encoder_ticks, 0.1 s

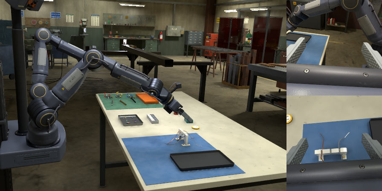R joints -18 48 -53 71 56 27 132, 725 -356 1012, 74 -7 -67, -10 -99 0, 105. L joints 2 7 -2 109 66 85 65, 377 70 1203, -3 -100 -7, -100 3 1, 110. Torso joints 487. Camera 17 -1517 1442, 37 90 -24, 93 -37 4
1845,2593,1445,2850,2681,2358,3552,105,2070,2125,2021,3284,2800,3014,2793,110,487

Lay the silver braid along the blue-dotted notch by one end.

1806,2525,1457,2945,2684,2307,3501,110,2070,2125,2021,3284,2800,3014,2793,110,487
